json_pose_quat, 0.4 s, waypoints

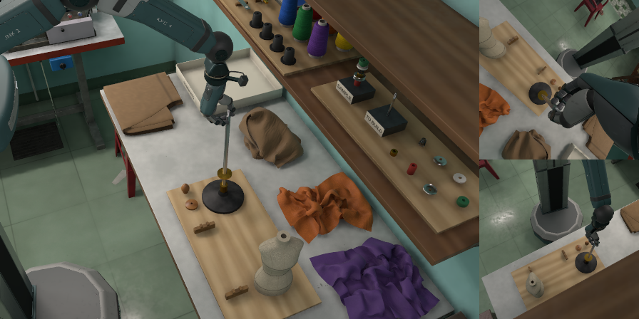R 697 1 379, 57 15 -81, -78 -19 -59, 11, tips 16 32 123, 24 60 125, 6 56 126. Camera 410 -994 1317, 22 65 -73, 97 -25 7
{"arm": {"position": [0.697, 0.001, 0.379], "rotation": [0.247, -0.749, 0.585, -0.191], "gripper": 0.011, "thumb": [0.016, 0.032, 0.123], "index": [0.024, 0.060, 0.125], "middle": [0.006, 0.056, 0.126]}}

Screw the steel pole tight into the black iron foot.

{"arm": {"position": [0.698, 0.000, 0.380], "rotation": [0.250, -0.749, 0.583, -0.193], "gripper": 0.013, "thumb": [0.016, 0.030, 0.123], "index": [0.024, 0.062, 0.125], "middle": [0.006, 0.058, 0.126]}}
